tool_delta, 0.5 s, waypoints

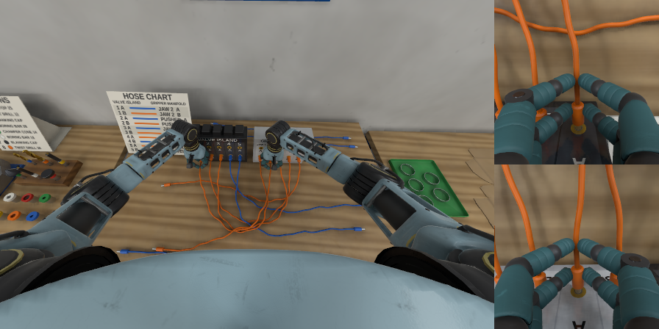R 109 659 388, 1 100 2, -100 0 4, 2, tips 19 -10 130, 19 8 129, -19 13 130, -19 -11 130. L -216 659 395, 1 100 1, -100 0 4, 2, tips 19 9 130, 19 -9 130, -19 -11 130, -19 14 130. Base. Head 0 60. Camera 1576, 0 86 51, 100 0 0

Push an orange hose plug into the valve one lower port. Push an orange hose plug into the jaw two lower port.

R480500500500500502498t500520489i500470481m500467480r500533479 L481501500500499502498t500484492i500525486m500526486r500474487
